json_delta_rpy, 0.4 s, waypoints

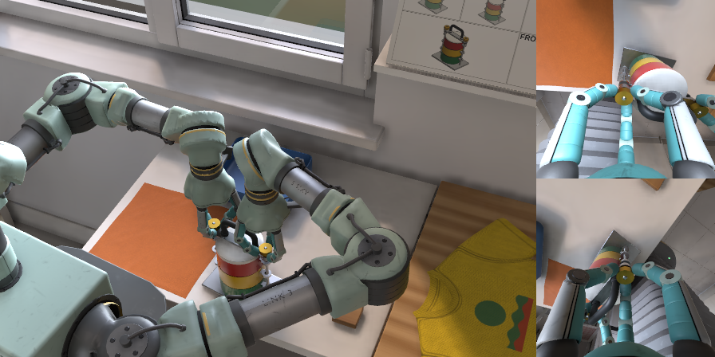R 423 -197 157, -1 0 -100, -100 -8 1, 22, tips 0 -20 147, 16 10 147, -16 9 147. L 429 -78 157, 0 0 -100, 64 -77 0, 21, tips 0 17 146, 17 -12 147, -16 -7 147. Base. Camera -309 -677 1205, 60 38 -70, 50 -86 -4

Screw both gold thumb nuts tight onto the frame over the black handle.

{"right": {"position": {"x": 0.1, "y": -0.1, "z": 0.3}, "rotation": {"roll": 0.2, "pitch": 0.0, "yaw": 45.6}, "grip": 0.18, "thumb": {"thumb_x": 0.0, "thumb_y": -1.6, "thumb_z": -0.7}, "index": {"index_x": 1.3, "index_y": 0.3, "index_z": -0.8}, "middle": {"middle_x": -0.8, "middle_y": 1.4, "middle_z": -0.8}}, "left": {"position": {"x": 1.4, "y": 0.2, "z": -0.4}, "rotation": {"roll": 0.2, "pitch": 0.1, "yaw": 46.0}, "grip": 0.19, "thumb": {"thumb_x": 0.0, "thumb_y": 3.1, "thumb_z": -0.5}, "index": {"index_x": 1.9, "index_y": -2.0, "index_z": -0.6}, "middle": {"middle_x": -3.4, "middle_y": -1.3, "middle_z": -0.9}}, "base": {"forward": 0.0, "left": -0.1, "turn_left": 0.0}}
